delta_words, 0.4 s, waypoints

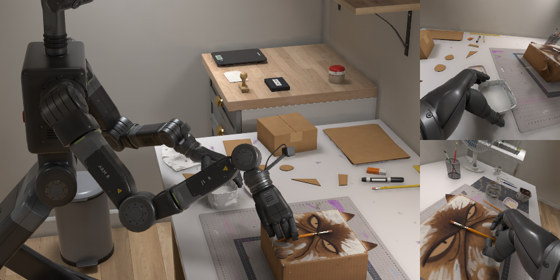R 171 925 1429, 33 94 9, 26 1 -97, 10, tips 17 29 106, 18 65 107, 6 43 74, -10 40 66, -21 39 60. L 1 980 1793, 20 72 -66, -96 0 -29, 96, tips 15 12 123, 21 -106 124, 4 -106 125, -13 -107 122, -28 -104 102. Camera 1031, -1 42 91, 100 3 0

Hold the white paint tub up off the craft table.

R right 5 down 17 away 2 tipaway 0 close 3t500502500i500498499m500500500r500500500l501500500 L right 1 down 5 near 5 tipaway 0
